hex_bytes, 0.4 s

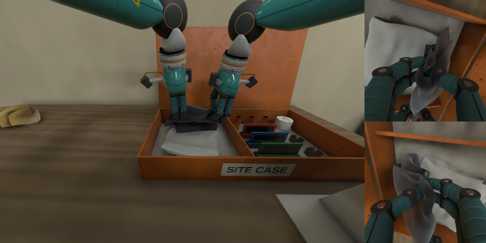R 105 169 367, -11 96 24, 13 26 -96, 0, tips 0 -8 142, 12 10 144, -12 10 145. L -12 160 357, 6 96 27, -16 -26 95, 0, tips 0 5 142, 12 -8 145, -12 -8 145. Base. Head 0 28. Camera 270, 0 47 88, 100 0 0

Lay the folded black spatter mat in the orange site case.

7DB9E48BC7D281A88AFFF80080080080080080080080080085365B8BA85B7E688CFFF800800800800800800800800800800800800800800
